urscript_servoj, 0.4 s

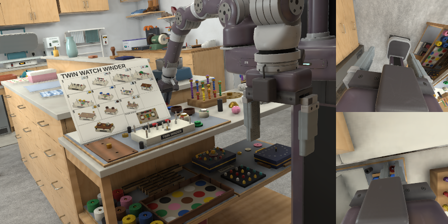R joints 101 76 14 51 11 18 -18, -37 -779 41, -1 -38 -92, -100 4 0, 18. L joints -2 22 28 106 0 24 2, 404 174 196, 0 0 -100, 0 -100 0, 94. Torso joints 786. Base. Camera 842 469 401, -56 -79 -26, -79 60 -10
servoj([1.7559, 1.3219, 0.2371, 0.8907, 0.1875, 0.3084, -0.3167]) # right
rq_move(207) # right
servoj([-0.0356, 0.3850, 0.4884, 1.8517, 0.0017, 0.4174, 0.0341]) # left
rq_move(0) # left
set_torso([0.786])
set_base([0.000, 0.000, 0.0000])

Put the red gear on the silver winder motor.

servoj([1.7446, 0.9361, 0.4908, 1.2180, 0.3816, 0.1227, -0.4825]) # right
rq_move(255) # right
servoj([-0.0352, 0.3852, 0.4883, 1.8515, 0.0025, 0.4176, 0.0330]) # left
set_base([0.000, 0.000, -0.0001])
